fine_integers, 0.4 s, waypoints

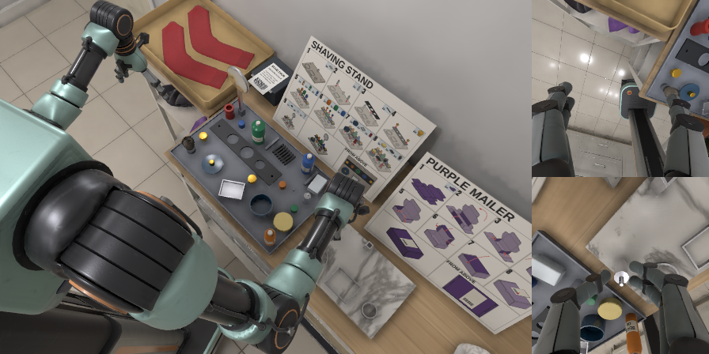R 400 -407 69, -1 0 -100, -86 -52 0, 25, tips 0 -22 145, 12 20 147, -12 20 147. L 491 231 189, 0 0 -100, 0 -100 0, 126, tips 0 75 145, 12 -74 147, -12 -74 147. Base. Camera 62 -400 1032, 36 20 -91, 47 -88 0
39955,-40738,6918,27336,-15420,-63,2510,0,-2197,14538,1151,2038,14691,-1152,2009,14660,49121,23070,18872,-31413,1,35,12610,0,7515,14544,1152,-7409,14653,-1151,-7409,14653,0,0,0

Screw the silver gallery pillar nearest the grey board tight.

39750,-40567,6878,31328,-1515,-63,2502,0,-2231,14535,1151,2024,14697,-1152,2025,14655,49104,23066,18884,-31418,1,17,12610,0,7516,14544,1151,-7410,14652,-1152,-7410,14652,-5,15,4
